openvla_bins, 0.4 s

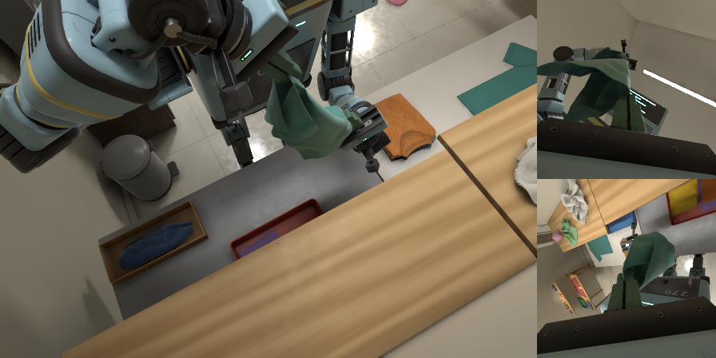R 30 -149 462, 59 9 80, -72 50 48, 2. L 157 -126 674, -52 -13 -85, 77 -49 -40, 2. Base. Camera 1045, -6 -37 -93

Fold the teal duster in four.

100 147 141 136 145 114 7 124 124 126 141 155 110 6 128 128 128
